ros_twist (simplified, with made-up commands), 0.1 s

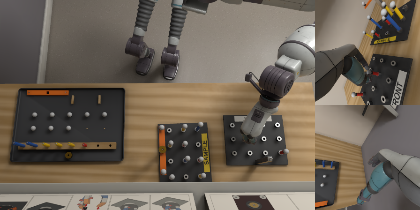R 735 -474 316, 0 0 -100, 98 -20 0, 119, tips 21 -14 152, 30 130 154, 6 130 155. L 582 531 82, 19 35 -92, -94 34 -7, 9, tips 22 -37 153, 24 -77 155, 9 -56 79. Camera 854 236 1154, -26 -7 -96, -29 96 0

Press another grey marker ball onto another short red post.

right_twist: {linear: {x: 0.000, y: 0.000, z: 0.000}, angular: {x: 0.00, y: 0.00, z: 0.00}}
right_gripper: {position: 0.119}
right_thumb: {thumb_x: 0.000, thumb_y: 0.000, thumb_z: 0.000}
right_index: {index_x: 0.000, index_y: 0.000, index_z: 0.000}
right_middle: {middle_x: 0.000, middle_y: 0.000, middle_z: 0.000}
left_twist: {linear: {x: 0.009, y: -0.049, z: 0.164}, angular: {x: 0.00, y: 0.00, z: 0.00}}
left_gripper: {position: 0.017}
left_thumb: {thumb_x: -0.003, thumb_y: -0.010, thumb_z: 0.000}
left_index: {index_x: 0.000, index_y: 0.000, index_z: 0.000}
left_middle: {middle_x: 0.000, middle_y: 0.002, middle_z: 0.033}
